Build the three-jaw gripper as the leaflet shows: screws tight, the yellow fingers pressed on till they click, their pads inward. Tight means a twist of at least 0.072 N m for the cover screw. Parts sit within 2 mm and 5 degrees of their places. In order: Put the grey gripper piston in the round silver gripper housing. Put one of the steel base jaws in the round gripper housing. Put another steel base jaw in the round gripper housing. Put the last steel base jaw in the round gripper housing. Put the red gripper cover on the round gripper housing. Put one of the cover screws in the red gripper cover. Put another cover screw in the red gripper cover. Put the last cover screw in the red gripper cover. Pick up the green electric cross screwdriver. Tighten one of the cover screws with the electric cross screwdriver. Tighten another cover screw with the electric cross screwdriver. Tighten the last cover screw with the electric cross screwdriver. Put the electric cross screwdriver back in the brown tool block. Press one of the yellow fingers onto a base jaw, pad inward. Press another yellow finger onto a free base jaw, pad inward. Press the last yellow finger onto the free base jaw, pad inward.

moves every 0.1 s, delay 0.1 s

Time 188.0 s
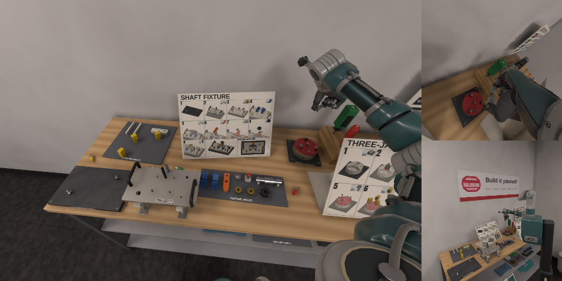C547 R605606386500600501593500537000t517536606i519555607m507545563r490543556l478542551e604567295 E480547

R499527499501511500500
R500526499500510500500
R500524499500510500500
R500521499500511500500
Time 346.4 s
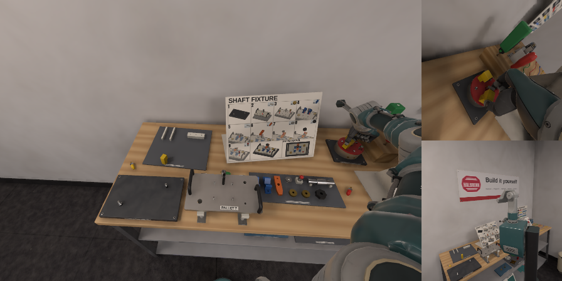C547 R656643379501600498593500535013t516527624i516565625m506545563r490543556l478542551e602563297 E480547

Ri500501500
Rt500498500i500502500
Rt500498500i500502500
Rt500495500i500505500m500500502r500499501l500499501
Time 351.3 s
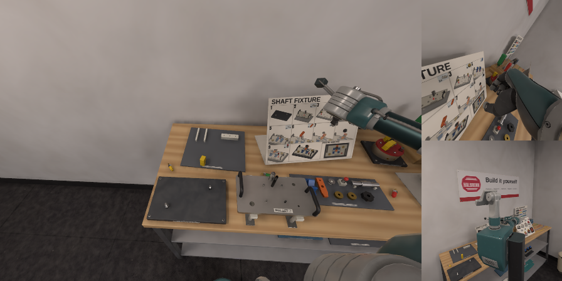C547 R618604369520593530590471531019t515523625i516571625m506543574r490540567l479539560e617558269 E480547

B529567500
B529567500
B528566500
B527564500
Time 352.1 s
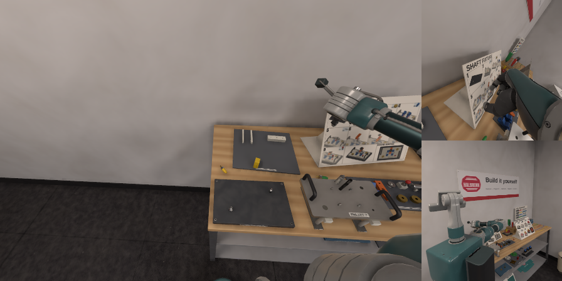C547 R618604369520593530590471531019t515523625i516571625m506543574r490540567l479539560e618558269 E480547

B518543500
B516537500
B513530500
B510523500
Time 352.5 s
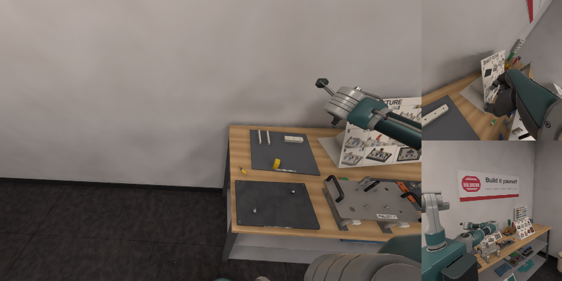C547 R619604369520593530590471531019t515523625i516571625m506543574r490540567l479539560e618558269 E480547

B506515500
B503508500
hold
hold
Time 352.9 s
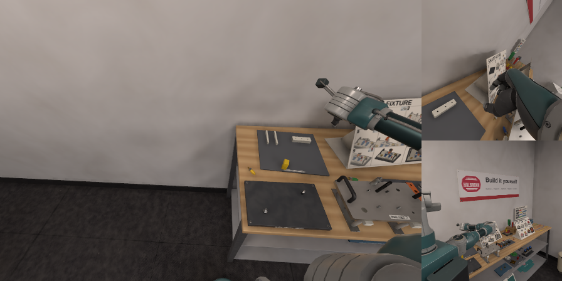C547 R619604369520593530590471531019t515523625i516571625m506543574r490540567l479539560e618558269 E480547

hold
hold
R497500498
R494506497500503501500
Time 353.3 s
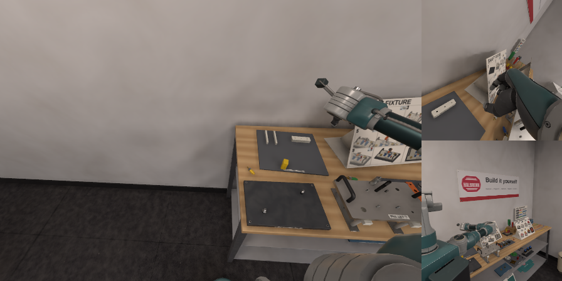C547 R618604369520593530590471531019t515523625i516571625m506543574r490540567l479539560e617558269 E480547

R491513496499505503500
R486520496498508504500
R482526495497510505500
R477532494497512507500
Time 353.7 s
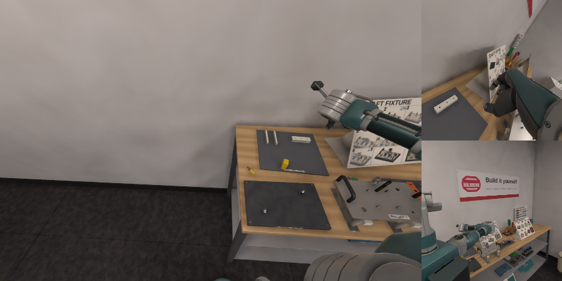C547 R615609369518594528593474525019t515523625i516571625m506543574r490540567l479539560e616558273 E480547

R474538492496514508500
R472540492495516509500
R471539492492517509500
R470531493488517509500
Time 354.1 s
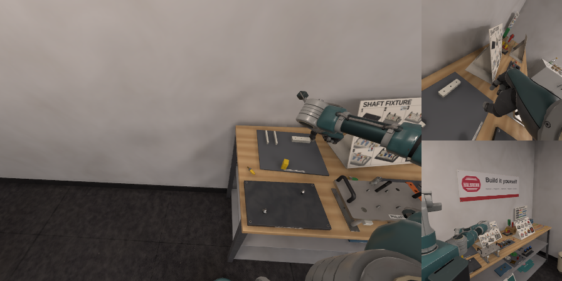C547 R604625366513597519599486507019t515523625i516571625m506543574r490540567l479539560e611557285 E480547

R471522493484516508500
R472515494482515508500e474500535
R473513494481514508500
R474511495481513507500
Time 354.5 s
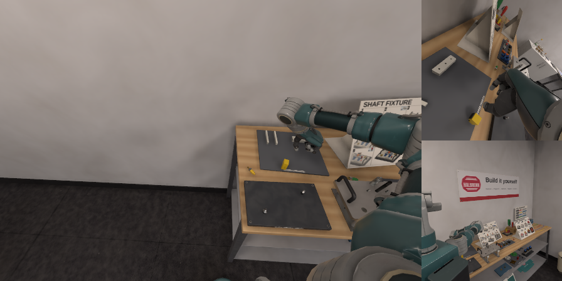C547 R592637362503600496599496484019t515523625i516571625m506543574r490540567l479539560e602558299 E480547

R477512495482512506500
R483514496487510505500
R489516496492507504500
R494516497496503502500
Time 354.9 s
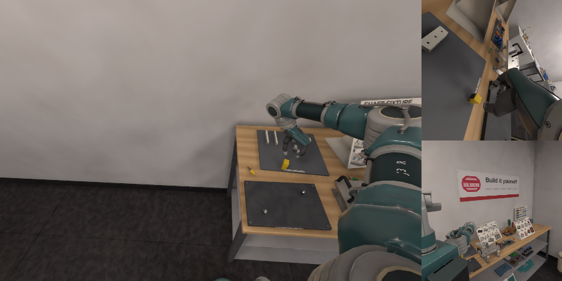C547 R583642360492596473595499467019t515523625i516571625m506543574r490540567l479539560e591561310 E480547

R498513498
R499507498
hold
R500499499
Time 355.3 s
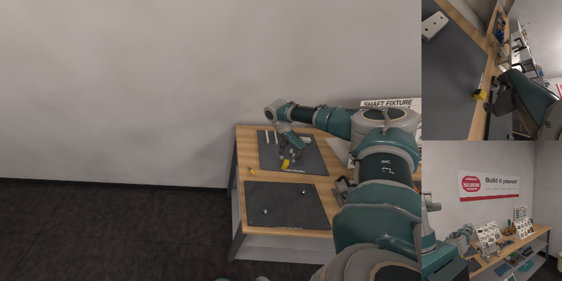C547 R581648359489595469594500465019t515523625i516571625m506543574r490540567l479539560e588564312 E480547

hold
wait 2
R499499498
R499502498
R500507498
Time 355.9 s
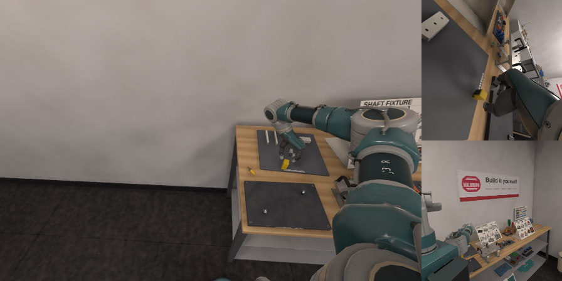C547 R581648359489595470594500465019t515523625i516571625m506543574r490540567l479539560e588564312 E480547

R500511498
R500512498
R499510498
R499507498
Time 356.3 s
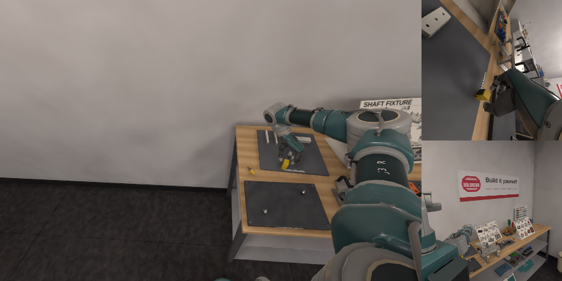C547 R582652359489595469594500465019t515523625i516571625m506543574r490540567l479539560e587566313 E480547

R500506498
R500504498
R499502498
R499500499
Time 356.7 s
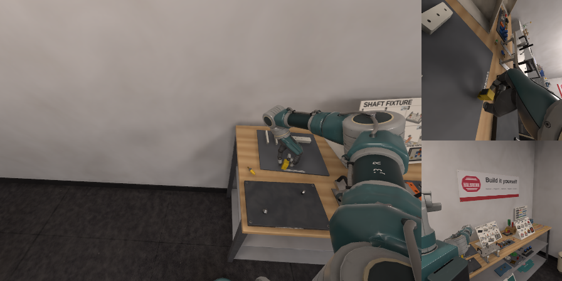C547 R582655359489595469594500465019t515523625i516571625m506543574r490540567l479539560e586568313 E480547

hold
hold
Rt500504500i500499501
Rt500506500i500497501
Rt500506500i500496500
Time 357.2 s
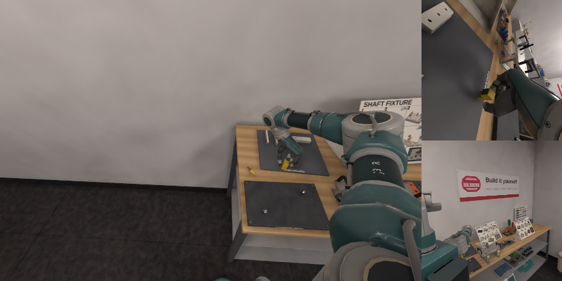C547 R581655359489595470594500465019t515523625i516571625m506543574r490540567l479539560e586568313 E480547

Rt500506500i500493500
Rt500505500i500493500
Rt500505500i500494500
Rt499505500i500493500
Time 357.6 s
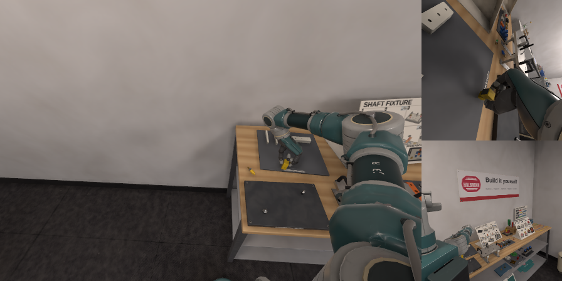C547 R581655359489595470594500465008t515530625i516565626m506543574r490540567l479539560e586568313 E480547

Rt500505498i500493498r500500499
Rt501512496i502486495m500500497r500500497l500500498
Rt502519493i503480492
Rt503521492i504480492m500500497r500500497l500500497
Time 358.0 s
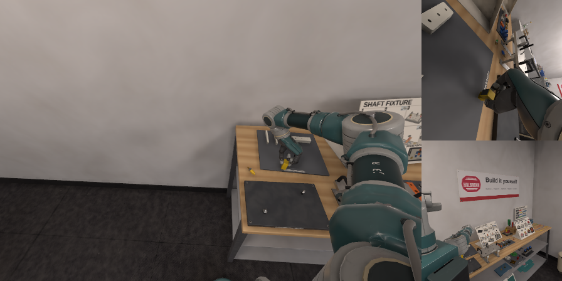C547 R582655359489595470594500465006t515531625i515562626m506543574r490540566l479539559e586568313 E480547

R499498498t502522492m500500497r500500497
R499496498m500500497r500500497l501501498
R500492498t502520493m500500497r500500497l501501498
R500490498t503520493m500500497r500500497l501501498
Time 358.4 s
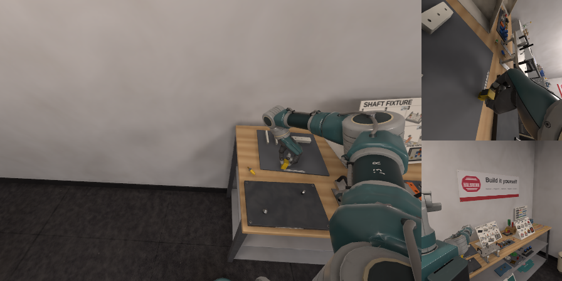C547 R581655359489595469594500465005t515532624i517561626m506544570r490540562l479540556e586568313 E480547

R499486499e500493502
R499483499m500500497r500501497l500500498
R499481499
R499482498t504521493m500500497l500500498
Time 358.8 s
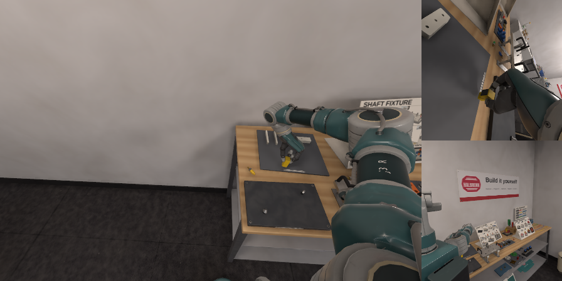C547 R582649359489595470594499465005t514532624i518561626m506544566r490541558l479541553e588564312 E480547

R499484498
R500489498m500501498r499501499l500501498
R499494499
R499497499
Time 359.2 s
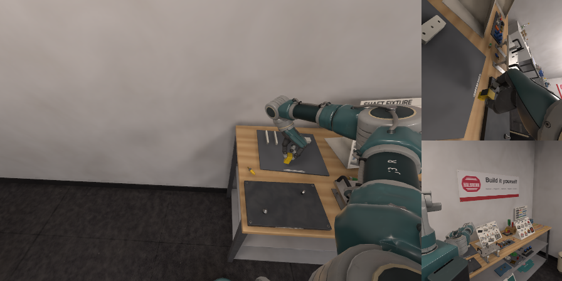C547 R581644359489595470594500465005t515532624i518561626m506544564r490541557l479541552e589562311 E480547

Rt504520493m500501499r500501499
hold
hold
hold
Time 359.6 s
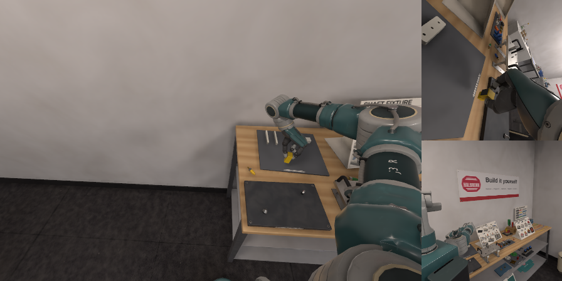C547 R581643359489595470594500465006t516532624i518561626m506545563r490542556l478542551e589562311 E480547

R500500498
R501500499
hold
hold
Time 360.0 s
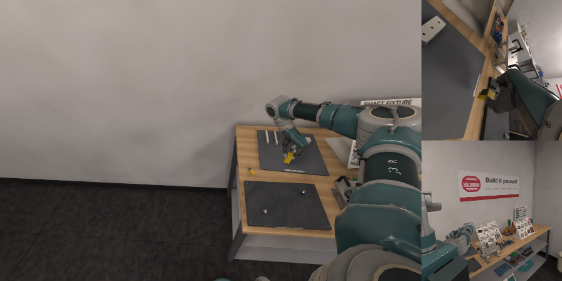C547 R582643359489595470594500465006t516532624i518561626m506545562r490542556l478542551e589562311 E480547

R499499498
hold
R499494498
R500486498t504521492r500501500
R500477499
R501470499501498499500
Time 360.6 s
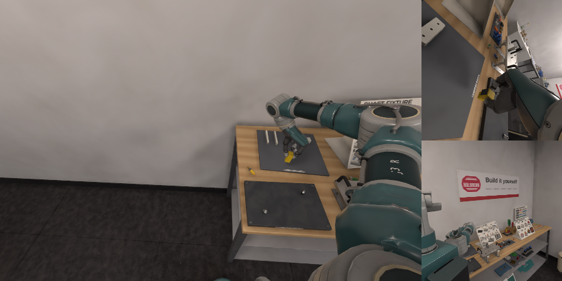C547 R582641359489595470594500465006t516532624i518561626m506545562r490542556l478542551e590561311 E480547

R504468500505493498500
R510469500510486497500
R515472501514482496500
R517475501515480496500
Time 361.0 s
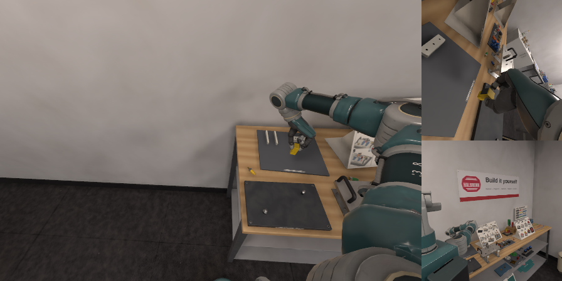C547 R585629360494597476597499475006t517533624i517562626m506545562r490543556l478542551e596557305 E480547

R517478502515480496500
R517479502515480495500
R517478502514479495500
R517477502513478494500
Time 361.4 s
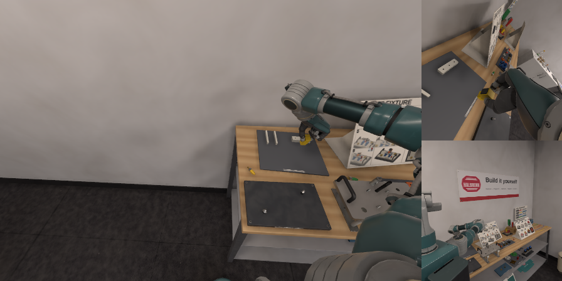C547 R592619362504600498600496504006t517533624i517562626m506545562r490543556l478542551e607555292 E480547

R519476502511478493500
R520474503508478492500
R520473503506477491500
R520472504505476491500e511510464
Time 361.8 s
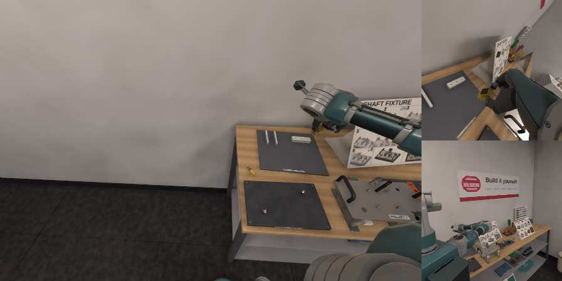C547 R601609365512598515593484534006t517533624i517562626m506545562r490543556l478542551e615557277 E480547

R519473504504477491500
R518475503503480491500
R515479502503483492500t503520493
R512483501502486494500
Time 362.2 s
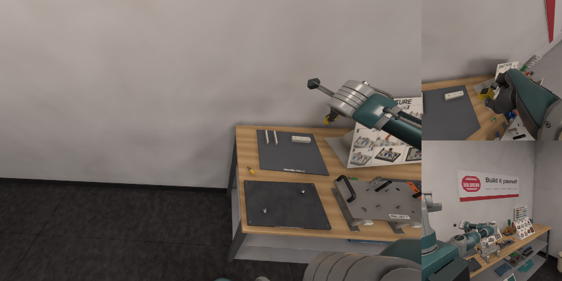C547 R609598368518595525574470561006t517533624i517562626m506545562r490543556l478542551e619560264 E480547

R508489500502491496500
R503494500
hold
hold
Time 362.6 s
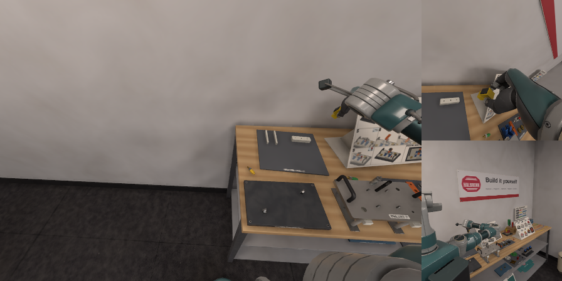C547 R613593369519593530563465569006t518533624i517562626m506545562r490543556l478542551e620561259 E480547

hold
hold
hold
B499498500
B498495500
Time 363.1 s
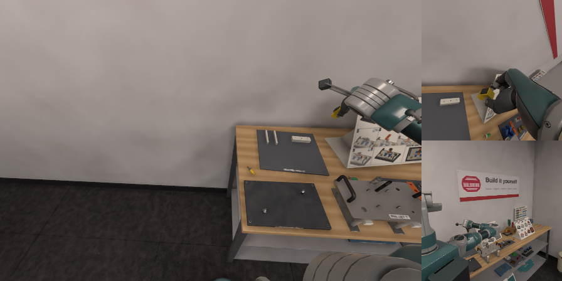C547 R613593369519593530563465569006t518533624i517562626m506545562r490543556l478542551e620561259 E480547

B496491500
B495488500
B494485500
B492482500
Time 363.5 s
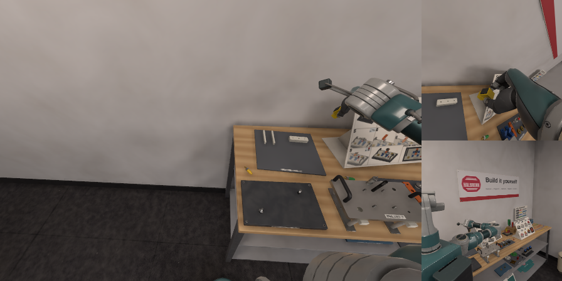C547 R613593369519593530563465569006t518533624i517562626m506545562r490543556l478542551e619561259 E480547

B491478500
R499499498 B489475500
Rt501520493i501479492 B488472500
B487470500
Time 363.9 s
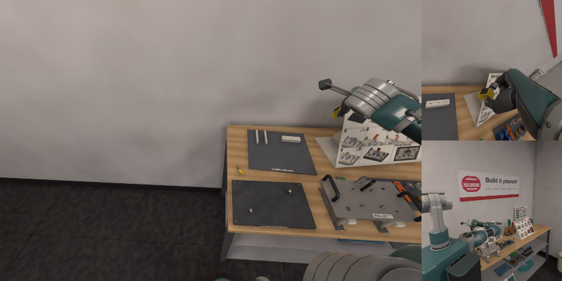C547 R613593369519593530563465569006t518533624i517562626m506545562r490543556l478542551e619561259 E480547

B486467500
B485465500
B484462501
B483460500
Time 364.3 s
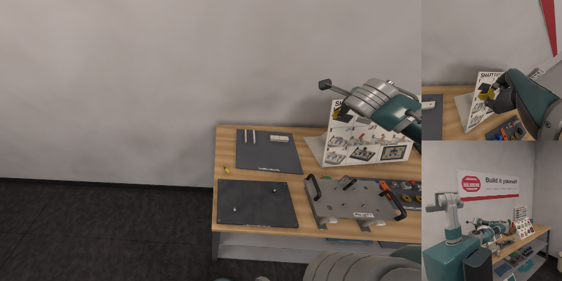C547 R613593369519593530563465569006t518533624i515561626m506545562r490543556l478542551e618561259 E480547

B482458500
B482457500
B481455501
B481453500
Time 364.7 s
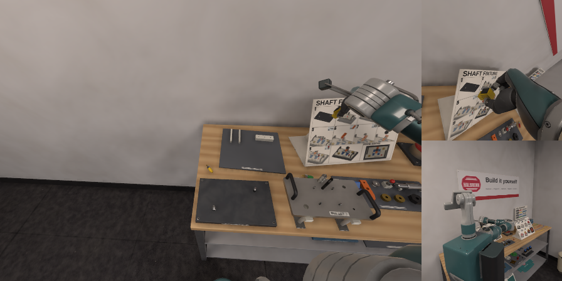C547 R613593369519593530563465569006t518533624i515561626m506545562r490543556l478542551e617561259 E480547

Rt500520493 B480452500
B480452500
B479451500
B479451500
